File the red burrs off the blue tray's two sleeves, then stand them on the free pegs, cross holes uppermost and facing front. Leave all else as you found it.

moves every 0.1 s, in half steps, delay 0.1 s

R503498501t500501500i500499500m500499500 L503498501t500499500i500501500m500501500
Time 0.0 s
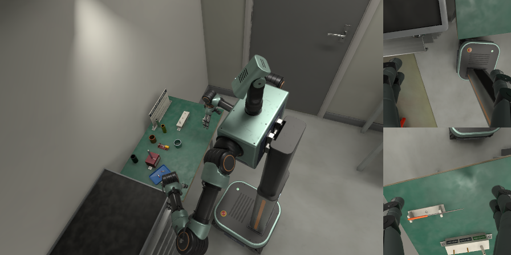C554 R495856519500600500444500417126t500425646i512574647m488574647e560807475 L445836375500600500556500583126t500575645i512426647m488426647e472759303

R499494503500504500500t500509500i500491500m500491500 L495494507502504504500t500491500i500509500m500509500
R493490508501510502500t500512500i500488500m500488500 L479488520504510507500t500488500i500512500m500512500
R486482516501518502500t500511500i500489500m500489500 L462482536508518511500t500489500i500511500m500511500
R481476524502526504500t500508499i500490499m500490499 L448476552510524515500t500491500i500511500m500511500
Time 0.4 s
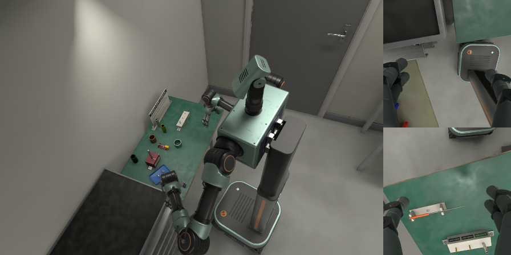C554 R493854521500600501439500421109t500436646i512562647m488562647e558807477 L440834378496600503561500579110t500564646i512437647m488437647e474765305

R476470528502532504500t500507500i500489500m500489500 L440472561509528518500t500493500i500511500m500511500
R476468528502534504500t500506500i500489500m500489500 L436468568509530518500t500494500i500511500m500511500
R476466528500534504500t500506500i500488500m500488500 L437468569508532519500t500494500i500511500m500511500
R478464527500534504500t500507500i500489500m500489500 L438470571507534517500t500494500i500511500m500511500
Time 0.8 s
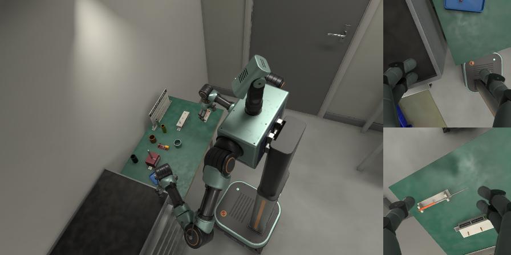C554 R487848526497600502422499437089t500444646i512550647m488550647e554805482 L426828392486598512576504564090t500556646i512449647m488449647e477784319

R478462527500534504500t500507500i500489500m500489500 L442476571503534514500t500493500i500511500m500511500
R478462527502534504500t500508500i500488500m500488500 L448480568500534513500t500492500i500511500m500511500
R478464527502534504500t500509500i500488500m500488500 L458488565498536510500t500491500i500512500m500512500
R480462526500534504500t500509500i500488500m500488500 L462496565495536507500t500491500i500512500m500512500
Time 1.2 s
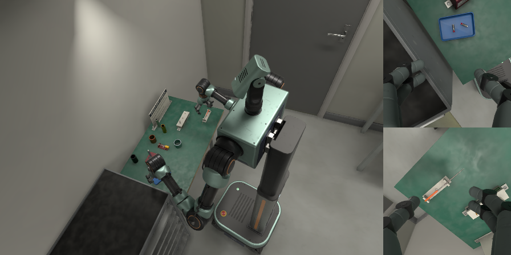C554 R482841532495600504409497458067t500452646i512537647m488537647e549803487 L415825406481597517589510544068t500548646i512462647m488462647e476798343

R480460526500534504500t500509500i500488500m500488500 L472508562490536503500t500491500i500512500m500512500
R482460525500534504500t500509500i500488500m500488500 L481516558487536500500t500491500i500513500m500513500
R481460524501532506500t500512500i500487500m500487500 L489526549485534497500t500489500i500513500m500513500
R484462522500530504500t500512500i500488500m500488500 L495534539484532495500t500488500i500512500m500512500
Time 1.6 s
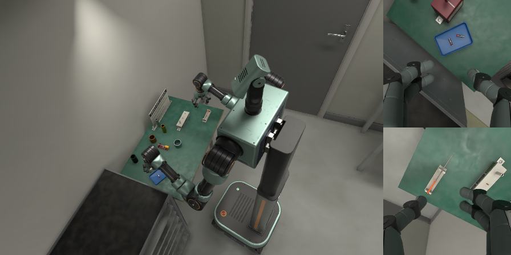C554 R478833538493600505402494482042t500464646i512523647m488523647e544800492 L409828418486598513598512519043t500537646i512477647m488477647e476803366

R487466518500526504500t500512500i500494500m500494500 L503534528486528494500t500487500i500506500m500506500
R489472513500522504500t500513500i500496500m500496500 L505530518488522495500t500487499i500504499m500504499
R495482507499514503500t500513500 L505518509492512497500t500492499
R499490503t500504499i500495499m500495499 L504508503t500496498i500505498m500505498
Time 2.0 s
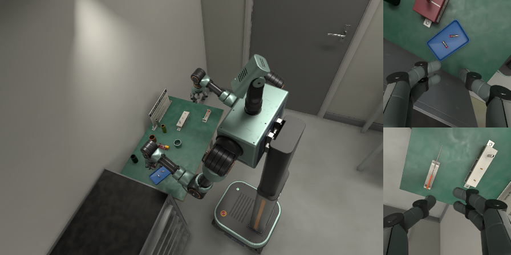C554 R475827541491599506400491497020t500479646i512516647m488516647e541798496 L410835423491599506600509502022t500522646i512483646m488483646e477803376

Rt500504500i500499500m500499500 Lt500496500i500501500m500501500
Rt500503500 L503498496500500500500t500496500
Ri500501500m500501500
Li500501500m500501500
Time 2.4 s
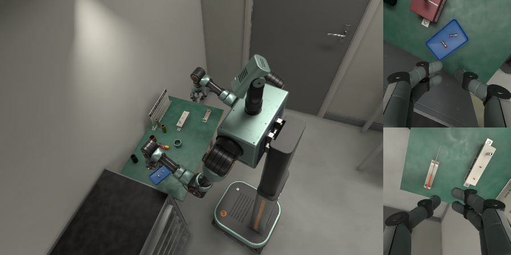C554 R475827541491599506400491498014t500483646i512515647m488515647e541798496 L410835423491599506600509502016t500518645i512485646m488485646e477803377

Lt500493497i500506498m500506498
Lt500498500i500502500m500502500
R504496498 Lt500494498i500504499m500504499
L504496498t500502502i500496501m500496501
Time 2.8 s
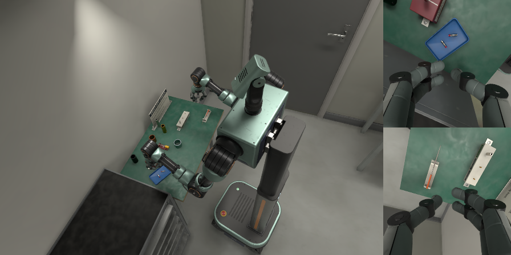C554 R475827541491599506400492498013t500484646i512515647m488515647e541798496 L410835423491599506600509502009t500514644i512488646m488488646e477803377

hold
hold
hold
Lt500501500 B500497498
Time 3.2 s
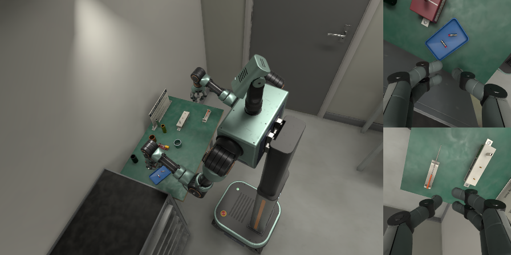C554 R475827541491599506400492498013t500484646i512515647m488515647e541798496 L410835423491599506600509502014t500516646i512485646m488485646e477803377

B501489492
B502478485
B503467477
B503456470
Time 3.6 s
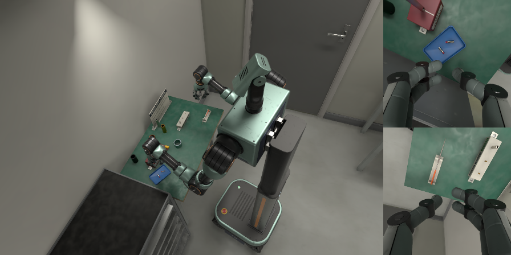C554 R483826549492599507400492501013t500484646i512515647m488515647e549798503 L414835434492599507600508498015t500516645i512484646m488484646e480803387

B504447464
B504441459
B504436455
B504431452
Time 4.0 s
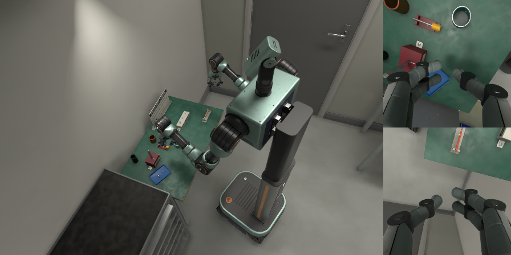C554 R513827578493599507401492513013t500484646i512515647m488515647e572798523 L430835471492599507599509486015t500516645i512484646m488484646e490803415

B504429451
B504429451
B504431452
B504436455
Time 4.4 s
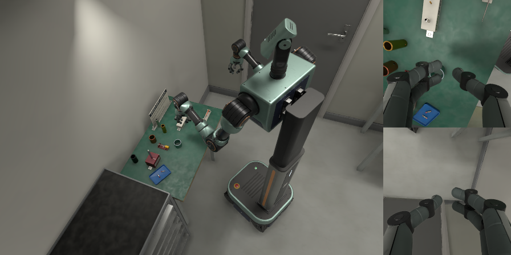C554 R553827607493599508404491527013t500484646i512515647m488515647e603798544 L456835512493599508596509473015t500516645i512484646m488484646e507803448

B503443460
B503450465
B503459471
B503470478
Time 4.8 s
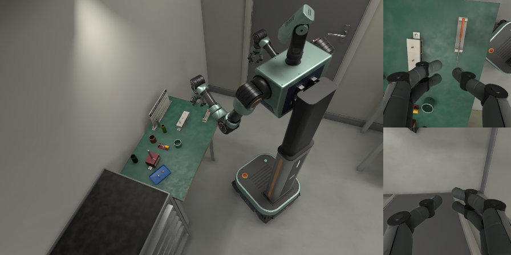C554 R585827624494599509407491537013t500484646i512515647m488515647e628798556 L479834540494599508592509463015t500516645i512484646m488484646e522803471

R495498496 B502480486
B501491493
hold
hold
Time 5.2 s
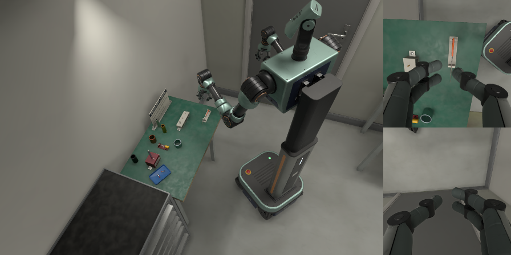C554 R593827628494599509408491539013t500484646i512515647m488515647e634798559 L485834547494599508591509460015t500516645i512484646m488484646e526803477

hold
hold
hold
hold
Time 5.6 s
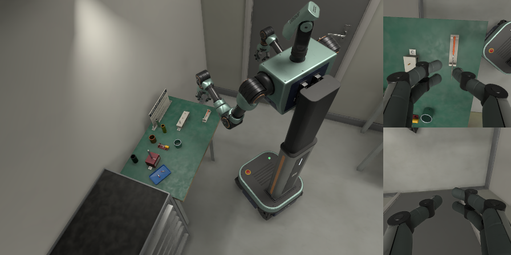C554 R592827627495599509408492539013t500484646i512515647m488515647e634798559 L484835546494599509591509460015t500516645i512484646m488484646e526803477

hold
hold
hold
L501522502499500498500
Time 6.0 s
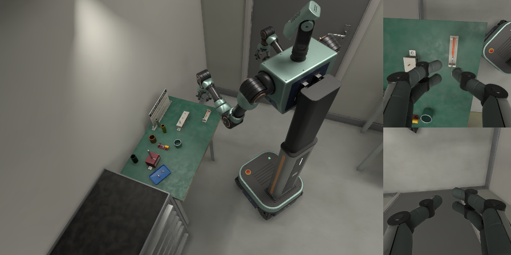C554 R592827627495599509408492539013t500484646i512515647m488515647e634798559 L484835546494599509591509460015t500516645i512484646m488484646e526803477

L501548506496500497500
L502576508493498495500
L505592509490498494500
L507596505491500496500
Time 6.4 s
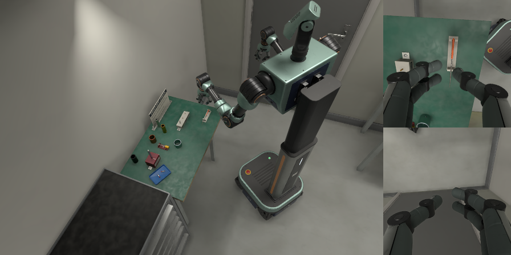C554 R592827627495599509408491539013t500484646i512515647m488515647e634798559 L484849548498600504592503461015t500516645i512484646m488484646e528803479

L510588502494502497500
L510572497
L507556496499500498500
L503544496
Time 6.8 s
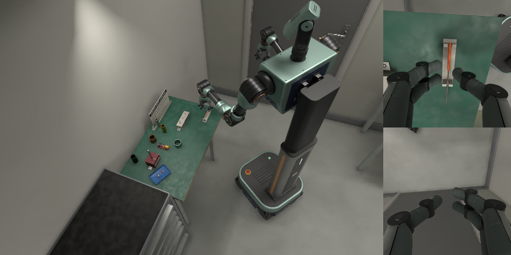C554 R592827627495599509408491539013t500484646i512515647m488515647e634798559 L486865548500600500592500460015t500516645i512484646m488484646e529803481

L501536497
L501522497
hold
hold
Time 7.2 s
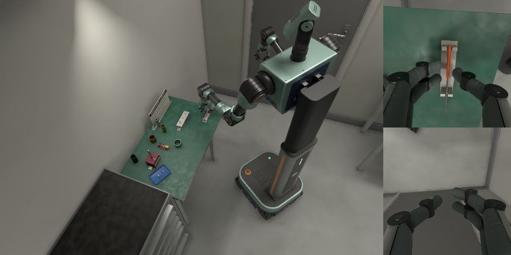C554 R592827627495599509408492539013t500484646i512515647m488515647e634798559 L486871548500600500592500460015t500516645i512484646m488484646e529803481

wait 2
L502502499
L504508500498500501500
L504510500
L503510501
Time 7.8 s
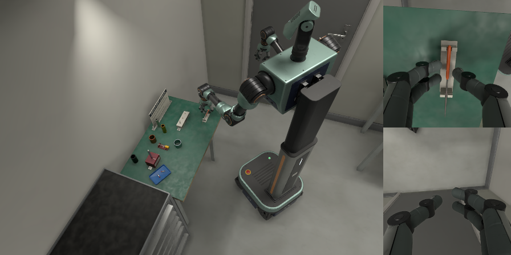C554 R592827627495599509408492539013t500484646i512515647m488515647e634798559 L486872548500600500592500460015t500516645i512484646m488484646e529803482

L500508500
L502506499
L501502497
hold
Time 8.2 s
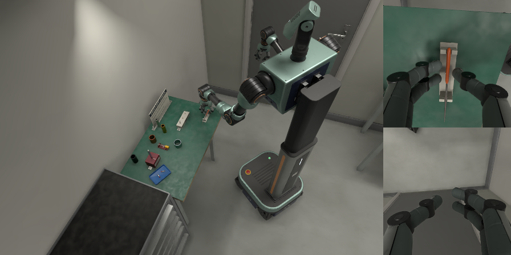C554 R592827627495599509408491539013t500484646i512515647m488515647e634798559 L487874548500600499592500460015t500516645i512484646m488484646e529803482

Lt500496500i500503500m500503500
Lt500495500i500504500m500504500
Lt500495500i500504500m500504500
Lt500495500i500504500m500504500
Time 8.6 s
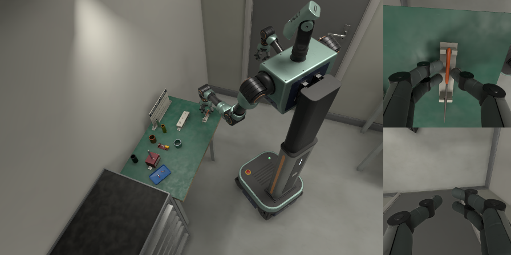C554 R592827627495599509408491539013t500484646i512515647m488515647e634798559 L486874548500600499592500460008t500512645i512487646m488487646e529803482

Lt500495500i500504500m500504500
Lt500495500i500504500m500504500
Lt500499500i500505500m500505500
Lt500498499i500501500m500501500
Lt500494497i500503498m500503498
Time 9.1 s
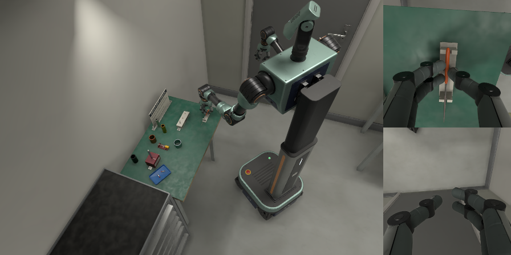C554 R592827627495599509408491539013t500484646i512515647m488515647e634798559 L486874548500600500592500460002t500510646i512491647m488491647e529803482

Lt500490495i500505497m500505497
hold
Li500506497m500506497
Lt500494498i500504499m500504499
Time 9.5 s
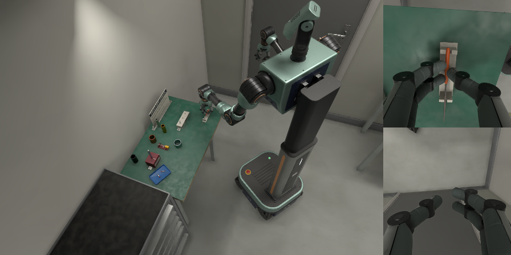C554 R592827627495599509408492539013t500484646i512515647m488515647e634798559 L486874548500600499592500460000t500508645i512491646m488491646e529803482

Lt500496499m500503499
Li500503499
Lt500497499i500502499
Lt500499500i500501500m500501500
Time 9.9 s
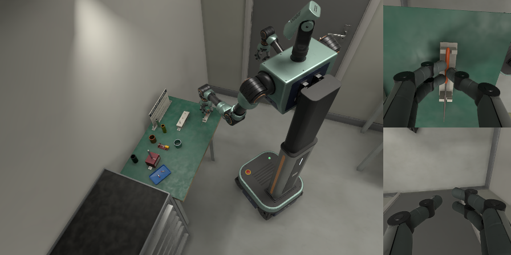C554 R592827627495599509408491539013t500484646i512515647m488515647e634798559 L487873548500600500592500460000t500507645i512491646m488491646e529803482

Lt500501500i500499500m500499500
Lt500502500i500498500m500498500
Lt500503500i500496500m500496500
Lt500504500i500495500m500495500
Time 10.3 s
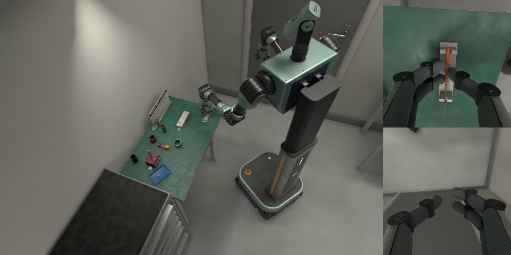C554 R592827627495599509408491539013t500484646i512515647m488515647e634798559 L486873548500600500592500460002t500509645i512490646m488490646e529803482

Lt500507500i500495500m500495500
Lt500507500i500497500m500497500
Lt500504500
hold
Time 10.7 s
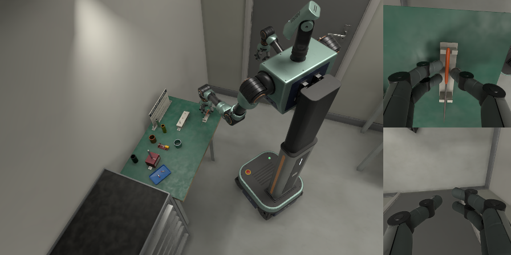C554 R592827627495599509408491539013t500484646i512515647m488515647e634798559 L486874548500600499592500460013t500516645i512485646m488485646e529803482

hold
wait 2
L502492499
L502484499
L501480497
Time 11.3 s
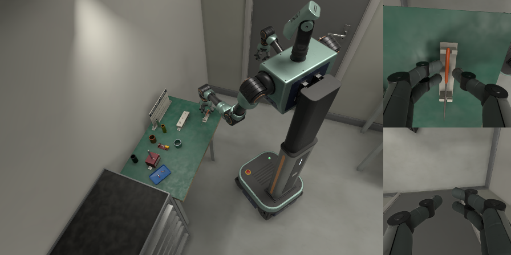C554 R592827627495599509408492539013t500484646i512515647m488515647e634798559 L486873548500600500592500460014t500516645i512485646m488485646e529803482

L501482497
hold
hold
hold
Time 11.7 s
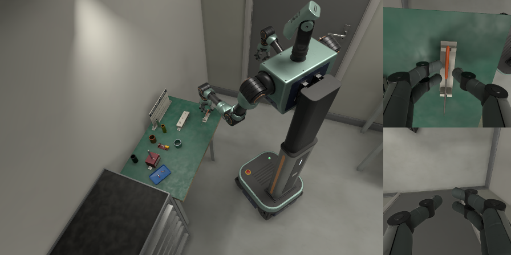C554 R592827627495599509408492539013t500484646i512515647m488515647e634798559 L487870548500600499592500460014t500516645i512485646m488485646e530803482

L499504498
L497510499502500499500
L498514496
L499512498
L501508497
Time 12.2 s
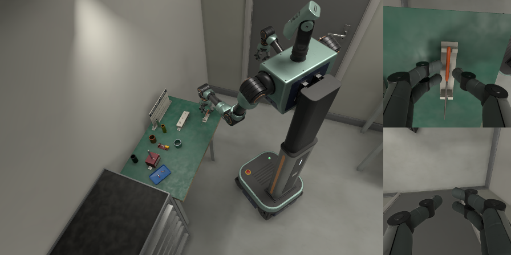C554 R592827627495599509408492539013t500484646i512515647m488515647e634798559 L486873548500600500592500460014t500516645i512485646m488485646e529803482

L502504499
L502502499
hold
hold
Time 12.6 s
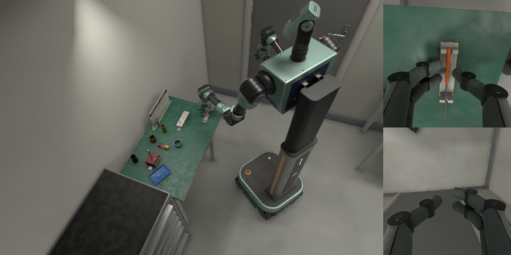C554 R592827627495599509408491539013t500484646i512515647m488515647e634798559 L486874548500600500592500460014t500516645i512485646m488485646e529803482

Lt500496500i500503500m500503500
Lt500495500i500504500m500504500
Li500504500
Lt500495500i500504500m500504500
Lt500495500i500504500m500504500
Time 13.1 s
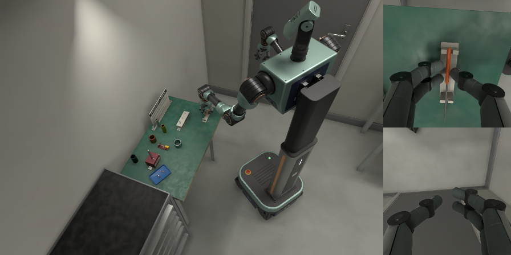C554 R592827627495599509408492539013t500484646i512515647m488515647e634798559 L486874548500600500592500460006t500512645i512488646m488488646e529803482

Lt500501500i500504500m500504500
Lt500501500i500505500m500504500
Lt500497499i500501500m500501500
Lt500492497i500502499m500502499
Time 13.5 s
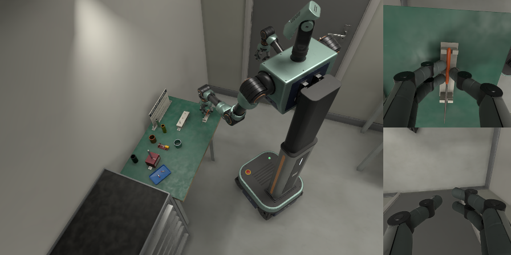C554 R592827627495599509408491539013t500484646i512515647m488515647e634798559 L486874548500600500592500460003t500512646i512492647m488492647e529803482

Lt500488496i500503498m500503498
Li500505497m500505497
Li500506497m500506497
hold
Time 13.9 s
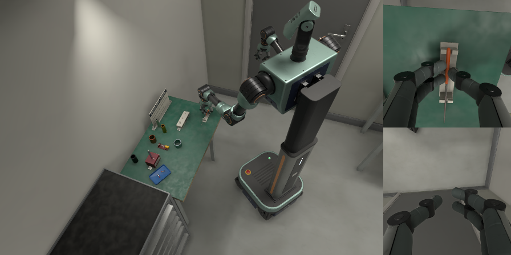C554 R592827627495599509408491539013t500484646i512515647m488515647e634798559 L486874548500600500592500460001t500509645i512491646m488491646e529803482

hold
L499492498t500487494i500509496m500509496
L499484498t500485493i500511496m500511496
L499472498i500511495
L501462497t500490495i500507497
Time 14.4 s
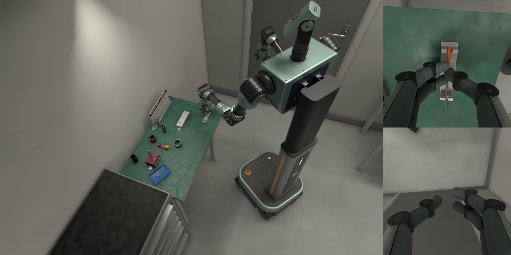C554 R592827627495599509408491539013t500484646i512515647m488515647e634798559 L486871548500600500592500460000t500503643i512496645m488496644e529803481

L504442503502502499500t500491495i500507497m500507497
L507428510505504497500t500490495
L506450511
L504482503
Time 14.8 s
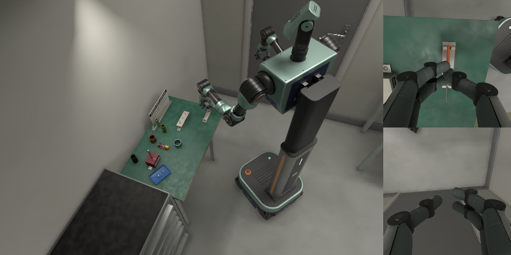C554 R592827627495599509408491539013t500484646i512515647m488515647e634798559 L487860550501600503591500459000t500502643i512496644m488496645e529803481

L502498499
Lt500491495
L501502497t500494497i500505498m500505498
L501516493498498501500t500500499i500499500m500499500
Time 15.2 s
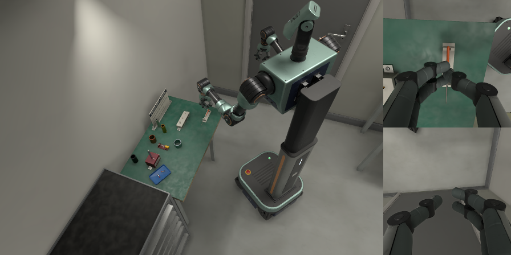C554 R592827627495599509408492539013t500484646i512515647m488515647e634798559 L487860550501600503591500459000t500502643i512496645m488496645e529803481

L500530491496498502500t500509501i500492501m500492501
L500540491496498502500t500514502i500488502m500488502
L499540494
L499534494i500494501m500494501
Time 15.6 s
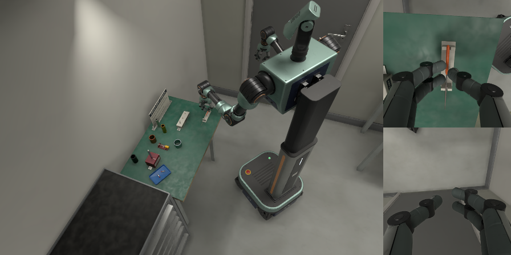C554 R592827627495599509408491539013t500484646i512515647m488515647e634798559 L486867548501600500592500460010t500514645i512487646m488487646e529803481

L500524496
hold
hold
L502498499
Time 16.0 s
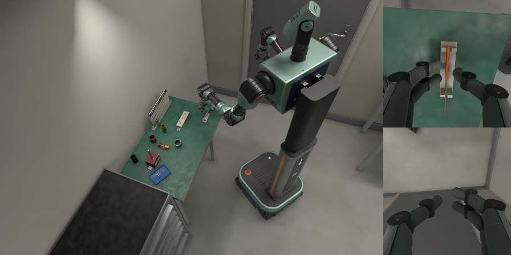C554 R592827627495599509408491539013t500484646i512515647m488515647e634798559 L486871548500600500592500460015t500517645i512485646m488485646e529803481

hold
hold
L499506498498498501500
L499512498
L499514498
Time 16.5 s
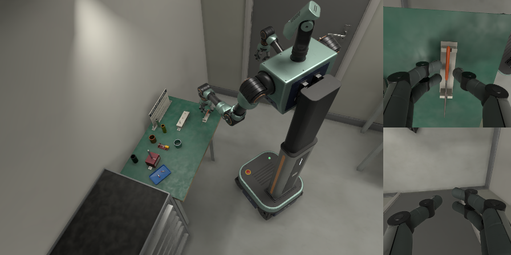C554 R592827627495599509408492539013t500484646i512515647m488515647e634798559 L486872548500600500592500461015t500517645i512485646m488485646e529803482

L499512498501500502500
L501510497
L502506499
hold
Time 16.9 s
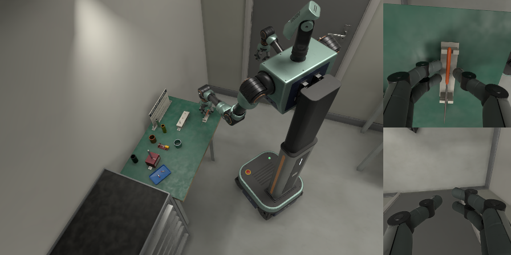C554 R592827627495599509408491539013t500484646i512515647m488515647e634798559 L486875548500600500592500461015t500517645i512485646m488485646e529803482

hold
Lt500496500i500504500m500504500
Lt500495500i500505500m500505500
Lt500495500
Lt500495500i500505500m500505500
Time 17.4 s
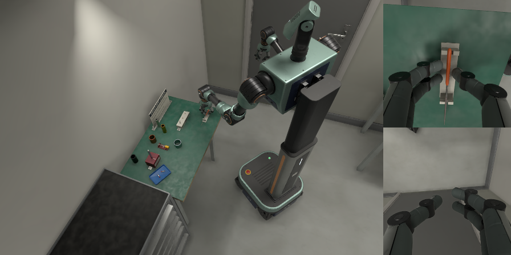C554 R592827627495599509408492539013t500484646i512515647m488515647e634798559 L486875548500600500592500461009t500514645i512488647m488488647e529803482

Lt500495500i500505500m500505500
Lt500499500i500505500m500505500
Lt500501500i500505500m500501500
Lt500496498i500502499m500502499
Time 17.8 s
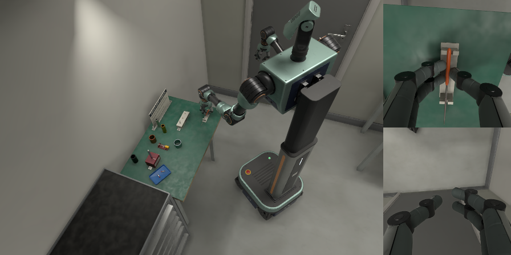C554 R592827627495599509408491539013t500484646i512515647m488515647e634798559 L486875548499600500592500461003t500512646i512492647m488492647e529803482

Lt500491497i500503498m500504498
Lt500488495i500505497m500506497
Lt500490496
Lt500489495i500508496m500508496
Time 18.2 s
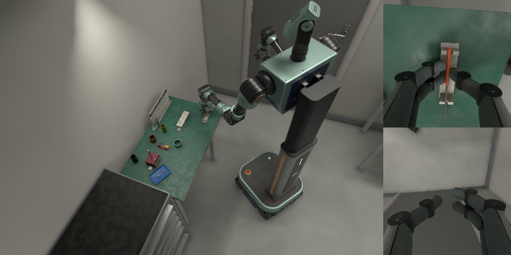C554 R592827627495599509408491539013t500484646i512515647m488515647e634798559 L486875548500600500592500461001t500510646i512492647m488492647e529803482

L499490498t500485493i500511495m500511495
L499482498
L501472497m500511495
L502462499i500511495
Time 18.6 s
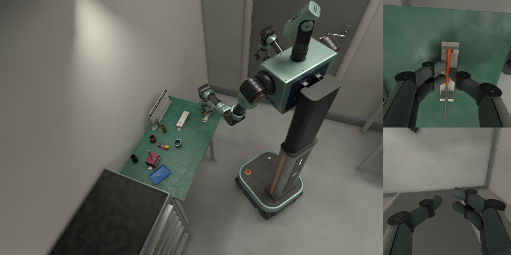C554 R592827627495599509408492539013t500484646i512515647m488515647e634798559 L486872548499600500592500461000t500510645i512492646m488492646e529803482

L504442503502502499500
L507426512504504495500
L514432531513512491500
L521448548520520487500
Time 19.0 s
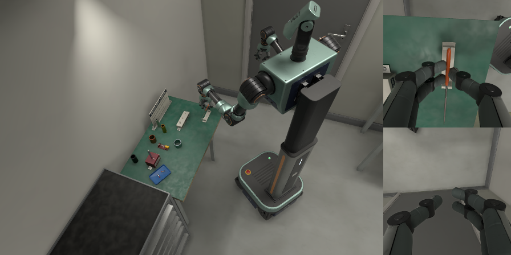C554 R592827627495599509408491539013t500484646i512515647m488515647e634798559 L487860550501600502591500459000t500510645i512492646m488492646e529803481

L525458557526524484500
L526458558527524486500
L526456558528524485500
L528452558529522487500
